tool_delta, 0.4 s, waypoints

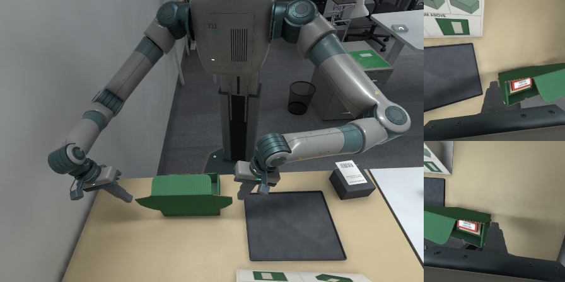R -369 686 357, 30 95 -1, -95 30 2, 0. L 40 685 350, -31 95 0, -95 -31 2, 0. Base. Camera 883, -7 74 67, 100 9 0

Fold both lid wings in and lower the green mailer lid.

R502495502 L502508503 B500500500
